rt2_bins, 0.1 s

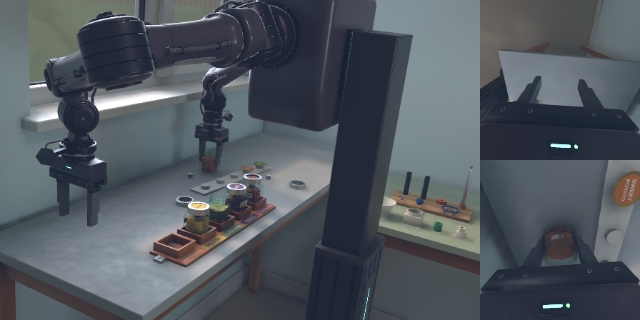R 538 -429 864, 0 0 -100, -100 4 0, 56. L 353 367 967, 0 0 -100, 100 0 0, 68. Base. Camera -394 1101 1421, 45 -84 -29, -87 -49 9

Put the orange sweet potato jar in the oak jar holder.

0 127 129 131 128 128 128 151 128 128 128 128 128 128 98 128 128 128
